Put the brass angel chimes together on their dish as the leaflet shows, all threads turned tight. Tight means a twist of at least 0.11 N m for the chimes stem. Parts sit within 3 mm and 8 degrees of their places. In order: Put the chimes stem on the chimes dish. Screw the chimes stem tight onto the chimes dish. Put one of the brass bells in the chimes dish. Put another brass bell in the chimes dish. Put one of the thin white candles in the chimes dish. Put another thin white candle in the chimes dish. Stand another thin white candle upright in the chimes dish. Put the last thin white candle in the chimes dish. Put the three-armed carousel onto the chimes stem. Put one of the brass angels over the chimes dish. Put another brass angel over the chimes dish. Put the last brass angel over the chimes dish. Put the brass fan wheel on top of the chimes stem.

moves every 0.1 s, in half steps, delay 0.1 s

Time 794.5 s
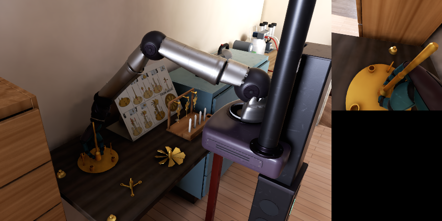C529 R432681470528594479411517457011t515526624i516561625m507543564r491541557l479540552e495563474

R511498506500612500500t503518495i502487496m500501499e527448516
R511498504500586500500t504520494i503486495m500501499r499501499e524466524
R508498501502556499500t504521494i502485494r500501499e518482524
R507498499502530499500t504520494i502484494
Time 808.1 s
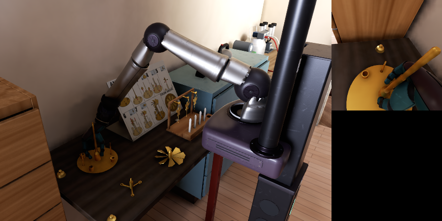C529 R431681469524594475406516471019t515523625i515571625m507544574r490541564l478539559e497558474

R503498495502354499500r500499501
R505498496500380500500r500499501
R506498498500414500500
R506498498499450498500
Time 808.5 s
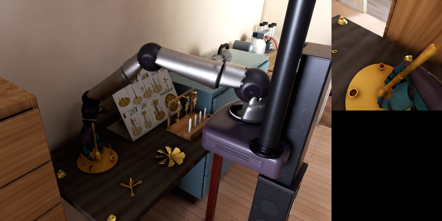C529 R431681469534594499451517415019t515523625i515571625m507544574r490540566l479539559e492575472

hold
R503498500500490500500
hold
hold
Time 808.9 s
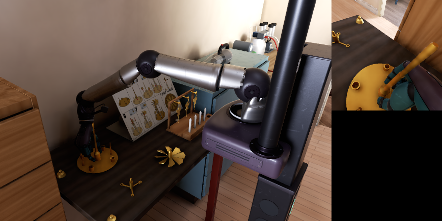C529 R431681469534594504465517408019t515523625i515571625m507544574r490540566l479539559e491581471

R503498500500500500500
Rt500506500i500495500
hold
Rt500506500i500495500
Rt500501500i500494500
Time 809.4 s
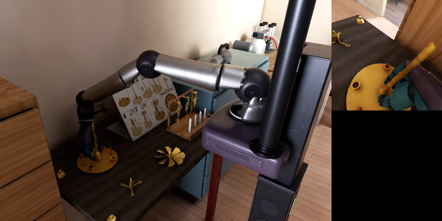C529 R432681469535594504465517408013t515527625i515567626m507544574r490540566l479539559e491581471

Rt500500499i500495500
Rt500504499i500498499
Rt501512497i501492497m500500499r500500499l500500499
Rt501520495i502486495m500500497r500500497l500500497
R503498500500502500500t502523493i503481494l501500497
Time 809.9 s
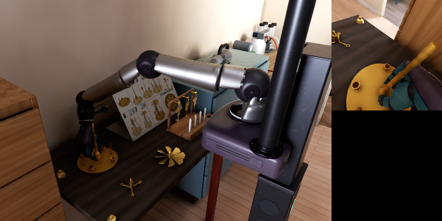C529 R432681469535594504465517408010t515528625i515563625m507544574r490540566l478539559e491581471

R503498500500516500500m500500497r500500497
R501498502500534500500t502515495i502487496m500500497r500500497l501501498
R501498504500572500500t501510497i501493498m500500497l501501498e512440511
R502498509500606500500t502511497m500500497r500500497l500500498
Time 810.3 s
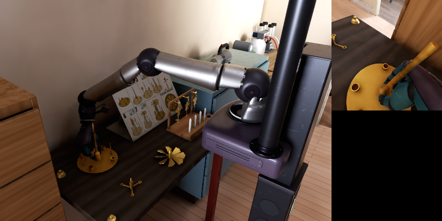C529 R432681469535594501456517412010t514529625i515563625m507544570r490540562l479540555e491579472

R504498510500634500500i501494498m500500497r500500497l500500498
R506498510500648500500t502514497i501493498m500500497l500500498e533394511
R509496511500652500500t502516496i501491497m500500497r500501498l500501498e535402507
R512496508500648500500t502518495i501490497m500500497r500501498l500501498e535418510
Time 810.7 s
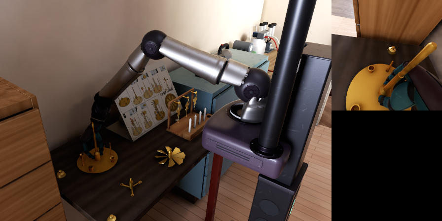C529 R431681469527594477409517461010t514528625i516562625m507544566r490540559l479540553e495565474

R514498507500622500500t504520494i502487496e530442516
R514498507502590499500t504521493i502485495m500501498r499501499l500501499e527464525
R511498504502552499500t505522493i503483494e515484521
R508498503502526499500t505515496i502488496r499501499e508494512
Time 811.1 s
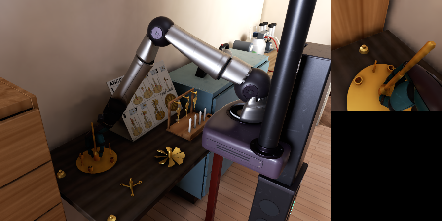C529 R431681470508593465404517523009t513530624i516563625m507545563r490541557l478542551e500554477

Rt506517495i502486495r500502499e503498503
Rt506519494i502483494
Rt506520493i502481493
hold
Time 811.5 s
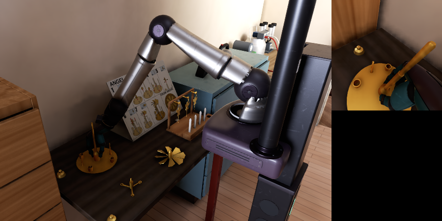C529 R432681470506594465406517530009t513530624i516564625m507545563r490543556l478542551e502553479

Rt505515496i501486496
Rt502505499i501495499
Rt500499500i500501500
Rt500497500i500503500
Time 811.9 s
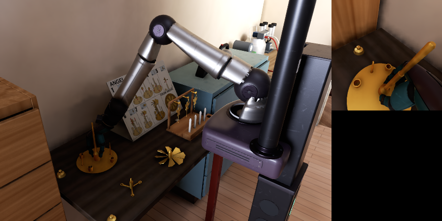C529 R432681470506594465406517531010t513530624i516564625m507545563r490543556l478542551e502553479

Rt500495500i500505500
Rt501494500i500506500m500499505r500498504l501498502
Ri499503500m500499506r500499504l500499503
Rt502498500m499500506r500498507l501498506
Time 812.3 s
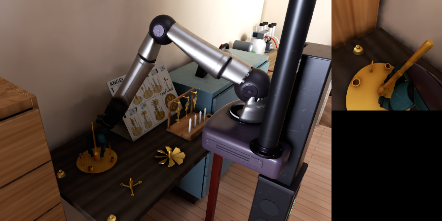C529 R432681470506594465406517530018t514524624i516570625m507544565r490542558l479541552e502553479

R503498500500498500500t501500500m499500506l500499505
R502498499500490500500m500499505r500500503l500499502
R500498500500478500500m500499504r500500502l500500502
R497498500500454500500m500500502r500500502
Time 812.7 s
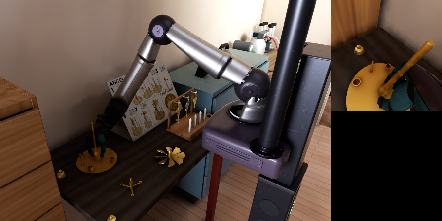C529 R432681470507594466406517528019t515523624i515570625m506543573r490541563l478539557e501553478

R496498498500434500500
R499498498500434500500r500500502l500500501
R502498499500448500500
R506500500500468500500
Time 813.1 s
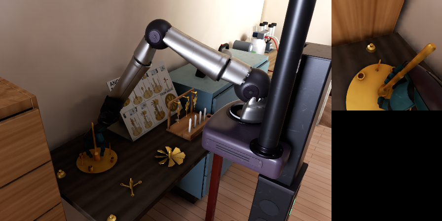C529 R431681470518594470402517494019t515523624i515570625m506543574r490541566l478539559e498556474

R504498502
Rl501500501
hold
hold
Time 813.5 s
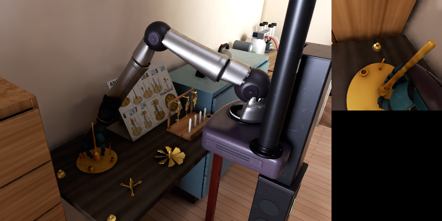C529 R432681470520594471402517488019t515523624i515570625m506543574r490541566l479539560e498557474

Rt500505500i500495500
hold
Ri500495500
Rt500504500i500495500
Rt500504500i500499500
Rt500504500
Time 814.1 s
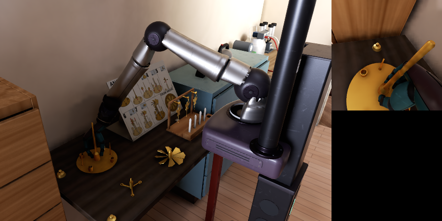C529 R432681470520594471402517488011t515529624i515566626m506544574r490541566l479539560e498557474

Rt501504499i501492498r500500499l500500499
Rt501512496i502483495m500500498r500500497l500500498
Rt502520493i503476492m500500497l500500497
Rt502521492i504476491m500500497r500500497
R503498500t503522492m500500497r500500497l501500497
Rm500500497r500500497
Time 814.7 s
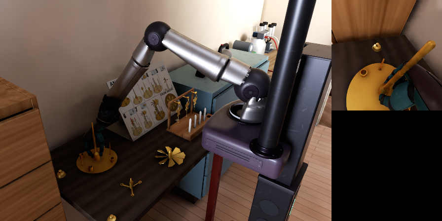C529 R432681470520594471402517488008t514531624i515564625m506544571r490541563l479539557e498557475

R503498500500502500500t503518494i503480493m500500497r500500497l501501498
R504498499500514500500t501511497i501486496m500500497r500500497l500500498
R504498499500528500500t501509498i500489497m500500497l500500498
R506498500500546500500i501489497m500500497r500501497l500500498
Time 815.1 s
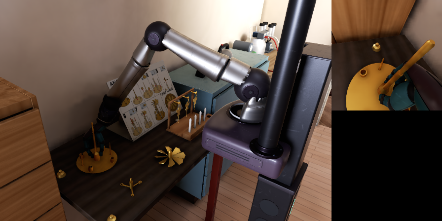C529 R431681470519594471402517491009t514530624i515564626m506544567r490540560l479540554e498557475

R507498502500556500500t503510498m500500497l500501498e511478504
R508498501500558500500t504512497i502488497
R508498501500552500500m500501498r499501499l500501499
R507500499499536498500t506514496i502486496r499501499l500501499
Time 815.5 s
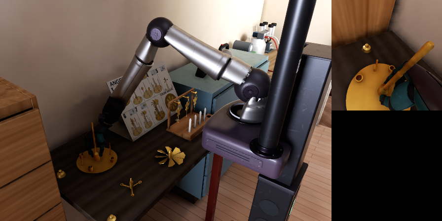C529 R432681470511594467403517516009t512530624i516563625m507544564r490541557l479541552e500554476

Rt507516495i502484495
Rt507518494i502482493r500501499
R505500496500502500500t508520493i503480492
Rt508522493i503478492
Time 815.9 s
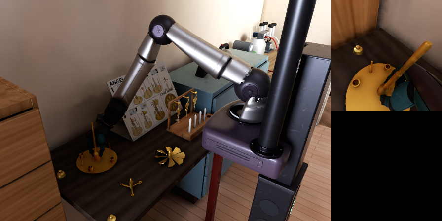C529 R432681470506594465406517531008t512531624i515563625m507545563r490542556l478542551e501553478

Ri504479492
Rt509522492
Rt507516495i503484495
Rt502505499i500494499
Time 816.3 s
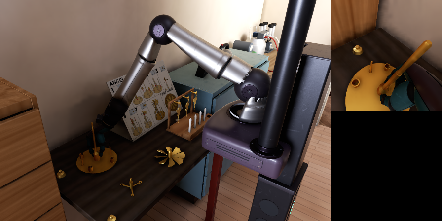C529 R432681471506594465406517531007t512531624i517563625m507545563r490543556l478542551e502553479

R502498496t499499500i499501500
Rt500497500i499503500
Rt500495500i499504499
Rt502493500i499506499m500499505r500500503l500499504
Rt503494500m500499506r500499504l500499503
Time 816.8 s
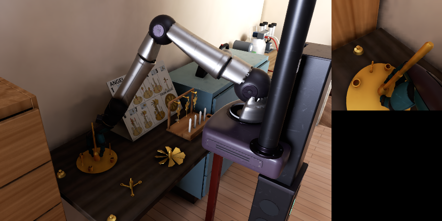C529 R432681470506594465406517531014t511527624i515567625m507545563r490543556l478542551e501553478

Rt503497500i500503500m500500506r500498507l501498506
R503498500500498500500m500500506r500499504l500499503
R503498497500490500500m500500505r500501503l500500503
R500498494500478500500i500499500m500499504r500500502l500500502
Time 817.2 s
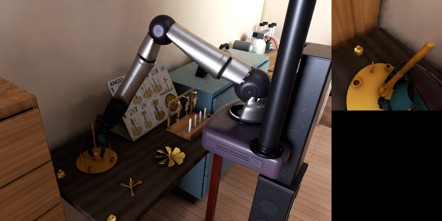C529 R432681470506594465406517530020t514523624i515571625m507544570r490541562l479540556e501553478

R498500494501456502500m500500502r500500502
R496500495500438500500
R499498498500438500500r500499501l501500501
R500498500500450500500r500499501
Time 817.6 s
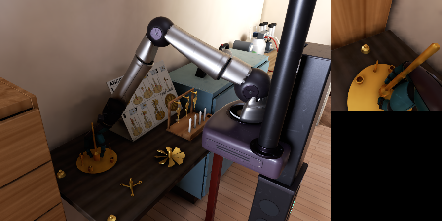C529 R431681469512594467402517512019t514523624i515571625m507543574r490541564l478540558e499554475

R503498500500470500500r500499501
Rr500500501
hold
hold
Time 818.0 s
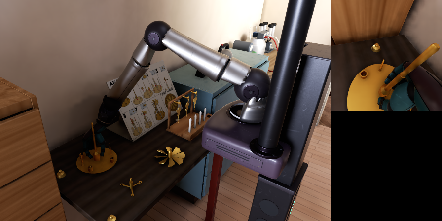C529 R431681469519594471402517490019t514523624i515570625m507543574r490540566l479540559e498557474

hold
R504498502
R503498503
hold
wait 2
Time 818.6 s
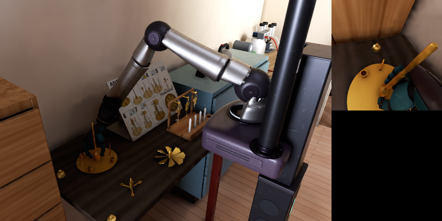C529 R431681470519594471402517490019t514523624i515570625m507543574r490540566l479540559e498557474

Rt501504500i500496500
hold
Ri500496500
Rt500503500i500496500
Ri500496500
Rt500503500i500496500
